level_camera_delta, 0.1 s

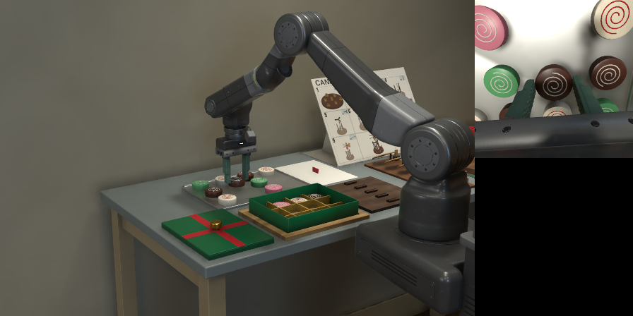R -7 640 1937, 0 100 0, -84 0 -54, 50. Base. Camera 685, 0 29 96, 100 1 0

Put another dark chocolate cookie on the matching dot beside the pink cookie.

R505471494500500500498 B500500500
